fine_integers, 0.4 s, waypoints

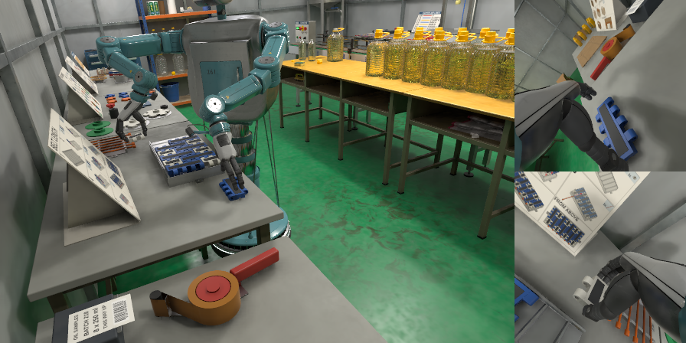R 489 -229 939, -6 6 -100, 72 -69 -9, 55, tips 15 10 124, 21 79 125, 4 80 126. L 676 256 893, -4 8 -100, -75 -66 -2, 96, tips 15 26 115, 21 -119 116, 4 -120 117. Base. Camera 1526 683 1365, -84 -33 -43, -33 94 -8
48866,-22869,93933,-28189,-11956,514,5491,1489,965,12414,2138,7935,12504,409,7975,12555,67633,25597,89322,-28167,12643,1106,9600,1496,2585,11502,2115,-11896,11615,392,-11983,11732,0,0,0

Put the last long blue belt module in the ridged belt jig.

47031,-15190,94394,-28153,-11449,697,4050,1502,1924,12357,2120,7291,12441,400,7611,12465,67633,25600,89314,-28121,12668,1056,9600,1438,2573,11529,2110,-11900,11610,396,-11986,11726,2,-49,7
